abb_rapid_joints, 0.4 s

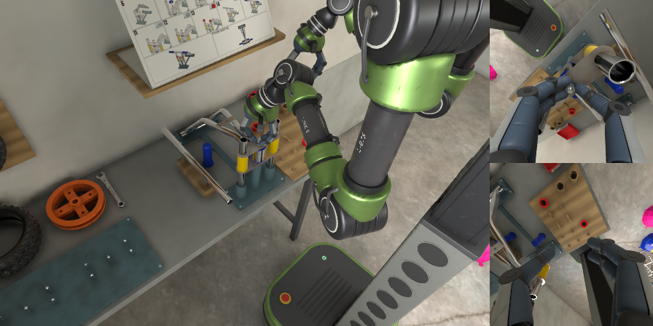R joints -6 -3 122 30 -92 137, 455 -126 304, 0 0 -100, -54 -84 0, 48, tips 0 -33 145, 12 32 146, -12 32 146. L joints -28 -12 119 -35 -88 -119, 397 121 230, 0 -1 -100, 79 61 -1, 8, tips 0 14 145, 12 -9 145, -12 -12 145. Torso joints 833. Base. Camera -62 656 960, 44 -46 -77, -69 -72 4
T_ROB_R: MoveAbsJ [-6.0,-2.5,122.2,30.0,-91.8,137.0], vmax, fine, tool0;
T_ROB_R: g_MoveTo 48.3;
T_ROB_R: Set_thumb [0.0,-33.4,145.2];
T_ROB_R: Set_index [11.5,31.9,146.5];
T_ROB_R: Set_middle [-11.5,32.2,146.2];
T_ROB_L: MoveAbsJ [-28.3,-12.3,118.9,-35.3,-88.2,-118.6], vmax, fine, tool0;
T_ROB_L: g_MoveTo 7.6;
T_ROB_L: Set_thumb [0.0,14.3,144.6];
T_ROB_L: Set_index [11.5,-9.2,145.2];
T_ROB_L: Set_middle [-11.5,-11.6,145.4];
Set_torso [833.2];
Set_base [0.0,0.0,0.0];

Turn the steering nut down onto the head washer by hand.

T_ROB_R: MoveAbsJ [-6.0,-2.6,122.3,30.0,-91.8,137.1], vmax, fine, tool0;
T_ROB_R: g_MoveTo 48.5;
T_ROB_R: Set_thumb [0.0,-33.6,145.3];
T_ROB_R: Set_index [11.5,32.0,146.4];
T_ROB_R: Set_middle [-11.5,32.1,146.3];
T_ROB_L: MoveAbsJ [-29.8,-7.9,114.8,-41.6,-104.1,-98.7], vmax, fine, tool0;
T_ROB_L: g_MoveTo 0.0;
T_ROB_L: Set_thumb [0.0,5.3,141.6];
T_ROB_L: Set_index [11.5,-2.8,143.3];
T_ROB_L: Set_middle [-11.5,-4.3,143.5];
Set_base [0.1,-0.3,0.0];
